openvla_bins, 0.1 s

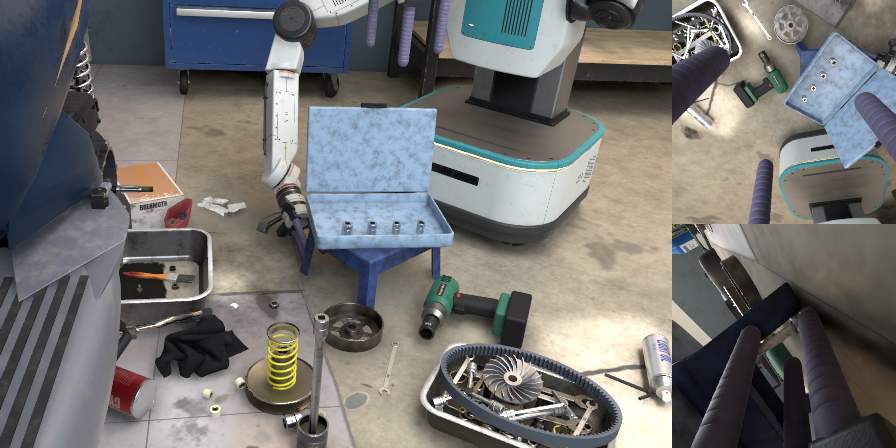R -58 67 1585, 34 78 -52, -55 61 56, 39. L 111 -288 1103, -7 87 48, -81 -33 49, 116. Camera 862, 7 -87 -48

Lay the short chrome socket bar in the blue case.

128 129 128 127 128 128 86 128 128 128 128 128 128 255
